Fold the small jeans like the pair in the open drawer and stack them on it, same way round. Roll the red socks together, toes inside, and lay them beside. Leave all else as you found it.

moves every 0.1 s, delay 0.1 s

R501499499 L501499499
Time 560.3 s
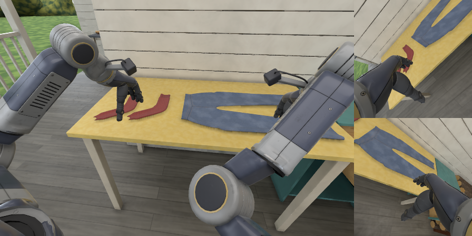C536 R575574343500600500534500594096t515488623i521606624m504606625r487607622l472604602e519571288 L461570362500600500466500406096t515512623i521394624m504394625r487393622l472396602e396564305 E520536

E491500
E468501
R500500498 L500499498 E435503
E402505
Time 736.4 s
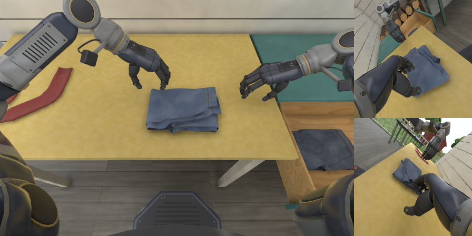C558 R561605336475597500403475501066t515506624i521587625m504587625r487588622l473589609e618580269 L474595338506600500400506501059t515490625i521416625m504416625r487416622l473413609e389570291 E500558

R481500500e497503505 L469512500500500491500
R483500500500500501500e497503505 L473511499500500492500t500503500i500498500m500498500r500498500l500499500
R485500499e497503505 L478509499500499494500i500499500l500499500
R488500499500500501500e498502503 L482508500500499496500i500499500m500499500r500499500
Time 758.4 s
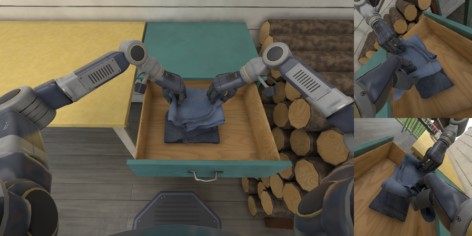C558 R538626346490600500401490501008t518538624i518562626m503560625r487556622l473555609e609582284 L495626345499600500400499502004t519459623i527440625m505441625r487446622l472445609e407581304 E500558

R500521499501500498500 L500521499500500502500
R500518499 L500518499500500502500
R500515499 L499515499
R499512499500501499500 L499512498500500501500
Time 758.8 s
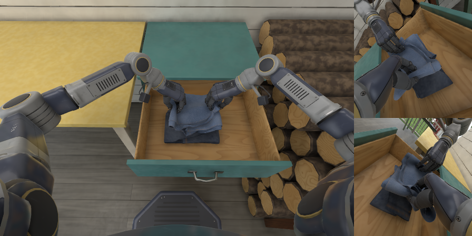C558 R538636346492600500400492501008t518538624i518562626m503560625r487556622l473555609e608587283 L495636345497600500400497502004t519459623i527440625m505441625r487446622l472445609e409584303 E500558

R499508499e498500503 L499509499
R500505499500500499500 L500506499501500501500
R501502499
R500500499
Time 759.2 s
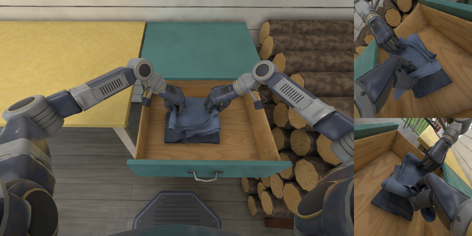C558 R538641346493600500400493501008t518538624i518562626m503560625r487556622l473555609e607588283 L495641345495600500400495502004t519459623i527440625m505441625r487446622l472445609e410586303 E500558

L499499499
hold
hold
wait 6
R500503499500501501500 L499503499
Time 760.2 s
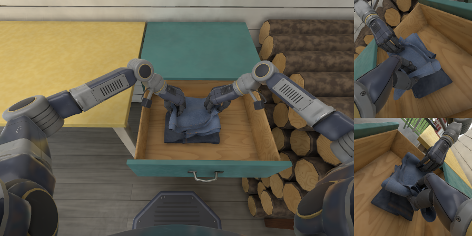C558 R538641346493600500400493501008t518538624i518562626m503560625r487556622l473555609e607588283 L495641345495600501400495502004t519459623i527440625m505441625r487446622l472445609e410586303 E500558

R501508499500501502500 L499507499500500499500
R501512499500500503500 L499512499499500498500
R501515499500500504500 L498516499500500497500
R501518499500501505500 L498518499500500497500e501510495
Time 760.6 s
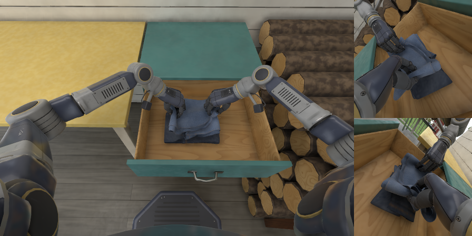C558 R538646346488599500401488501008t518538624i518562626m503560625r487556622l473555609e606591282 L495646345498600500400498502004t519459623i527440625m505441625r487446622l472445609e410589302 E500558

R502518499500501506500 L498518499500500497500
R502517500501500505500 L499518499500500497500
R501517499501500505500e494509498 L499517499500500497500
R500514499500500504500e495507499 L498514499500500498500
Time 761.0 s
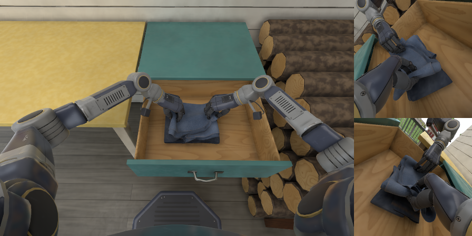C558 R538654346480598501402480502008t518538624i518562626m503560625r487556622l473555609e603598279 L495654345503600500400503502004t519459623i527441625m505441625r487446622l472445609e410594298 E500558

R501510499500501503500e495506500 L499510499
R500504499e497503500 L499504499500500499500
Re499501501
hold
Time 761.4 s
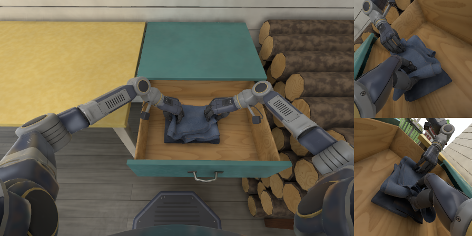C558 R538658346476597501403476502008t518538624i518562626m503560625r487556622l473555609e602600278 L495658345505600499400505502004t519459623i527441625m505441625r487446622l472445609e411597297 E500558

L500499499
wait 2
R500500499
R500502499500500500500 L499502499
R500503499500500501500 L499504499
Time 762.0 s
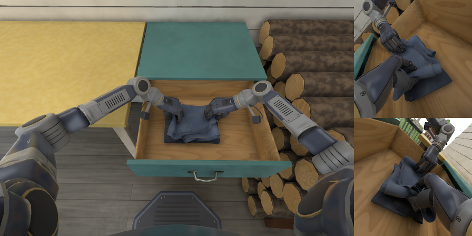C558 R538658346476597501403476502008t518538624i518562626m503560625r487556622l473555609e602600278 L495658345505600499400505502004t519459623i527441625m505441625r487446622l472445609e411597297 E500558

R500504499 L500505499
R500504499500500501500 L500505499
R500505499500500501500 L499505499501500499500
R500505499500500501500 L499505499
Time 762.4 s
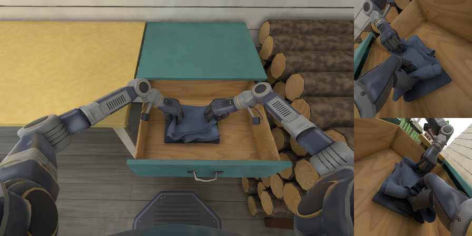C558 R538660346475597500403475502008t518538624i518562626m503560625r487556622l473555609e601602278 L495660345505600499400505502003t519459623i527441625m504441625r487446622l472445609e412598296 E500558

R499505499500500501500 L499505499
R499505499500500501500 L500505499
L500503499500500500500
R499499500 L500499499
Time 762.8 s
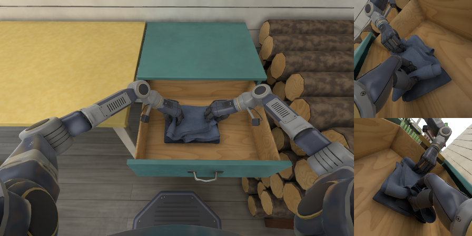C558 R539662346473596500404473501008t518538624i518562626m503560625r487556622l473555609e600603278 L495662346506600500400506502003t519459623i527440625m504441625r487446622l472445609e412600296 E500558

hold
R499500499
hold
hold
hold
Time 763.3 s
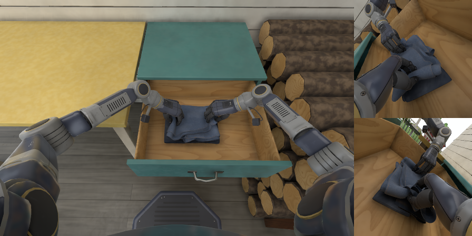C558 R539661346473596500404473501008t518538624i518562626m503560625r487556622l473555609e600603278 L495662346506600500400506501003t519459623i527440625m504441625r487446622l472445609e412600295 E500558

hold
R499500499500500499500 L499500499500500501500
Rt503537480i502474490m502488495 Lt501470484i493519492m500511495r500499500l500498500
R500500499500500499500t501528486i502480492m502491496r501499500l500502500 L499500499500500502500t498488495i493510497m500505498r500496500l500495500
R500500500500500498500t499509496i502491497m501497498r501503500l499506500 L499500499500500502500t497506501i495502500m500499500r500493500l500493500
R501500499t497495500i503500499m500502500r501507499l500506500 L499500500500500502500t497510501i497498500m500497500r500493500l500493500
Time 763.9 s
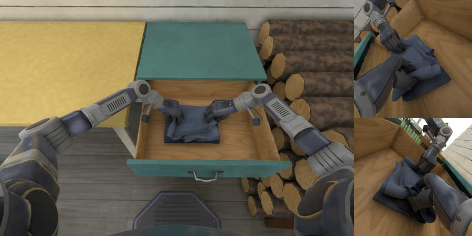C558 R539661346474596500404474501008t518538624i518562626m504561625r487556622l473555609e600602278 L495662345505600500400505501004t517459623i524440626m504441625r487445622l472443609e412599296 E500558

R502500499t497494501m500501500l500507500 L498500500500500502500t498508501i499499500m500498500l500495500
R502500499500501499500t497492500i502504500m500505500r500509499l500508500 L497499499500500502500t499509500i499495499m500495500r500495500l500494500
R502499499500501498500t497495500r500504500 L497499499500500502500t499506500i499496499m500495500l500496500
R503499499t498493499i500507500m501508500r500505500l500507500 L497499500500500502500t499508499i499493499m500492499r500495500l500495500
